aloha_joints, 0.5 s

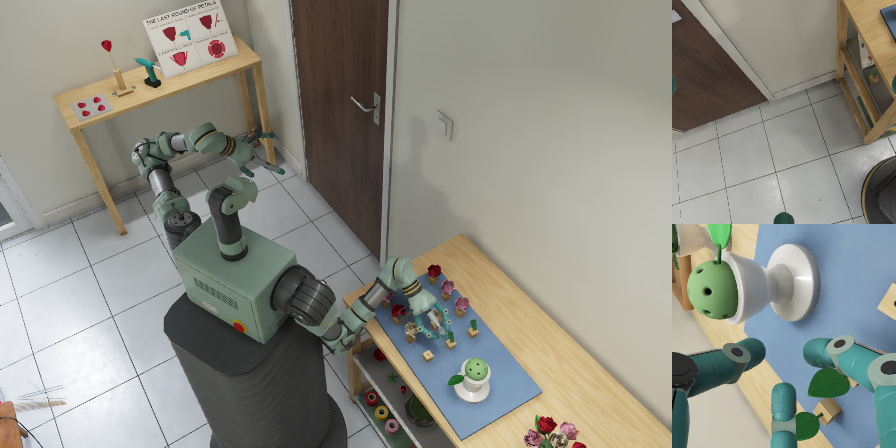R joints 15 -4 16 110 -14 -133 -46, 361 -456 145, -18 -77 -62, 54 45 -71, 29, tips 0 -23 147, 20 12 146, -20 11 146. L joints 84 64 -42 142 -128 108 -64, 419 224 492, 65 -32 -69, -33 -94 13, 142, tips 0 82 147, 71 -41 147, -71 -41 147. Torso joints 486. Base. Camera -583 -760 1708, 54 39 -74, 56 -83 -4
[1.472, 1.118, -0.731, 2.480, -2.232, 1.883, -1.119, 1.00, 0.000, 0.082, 0.147, 0.071, -0.041, 0.147, -0.071, -0.041, 0.147, 0.261, -0.073, 0.274, 1.917, -0.250, -2.324, -0.797, 0.21, 0.000, -0.023, 0.147, 0.020, 0.012, 0.146, -0.020, 0.011, 0.146, 0.486, 0.000, 0.000, 0.000]

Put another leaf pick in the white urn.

[1.473, 1.117, -0.730, 2.482, -2.231, 1.884, -1.119, 1.00, 0.000, 0.082, 0.147, 0.071, -0.041, 0.147, -0.071, -0.041, 0.147, 0.499, -0.136, 0.513, 1.713, -0.195, -2.291, -0.640, 0.21, 0.000, -0.023, 0.146, 0.020, 0.012, 0.146, -0.020, 0.011, 0.146, 0.486, 0.000, 0.000, 0.000]
